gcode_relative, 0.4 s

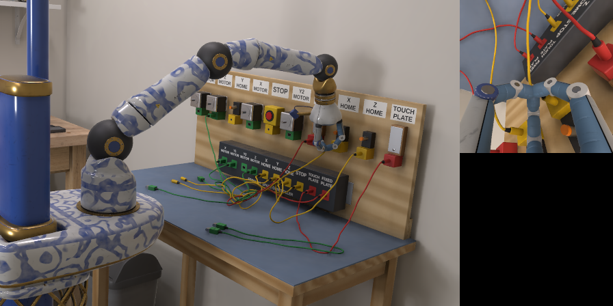R 674 -199 222, 25 4 -97, 96 15 25, 0, tips 0 -10 134, 7 -3 134, -6 -2 135. Base. Camera -689 -1252 582, 66 71 -23, 74 -67 7

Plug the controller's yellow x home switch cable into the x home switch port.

G91 G1 X-7.1 Y0.6 Z-0.6 A0.0 B0.0 C0.0 S34.6
M100 (thumb) 0.0 0.6 -1.5
M100 (index) 0.0 0.0 -1.0
M100 (middle) 0.0 0.0 -1.0
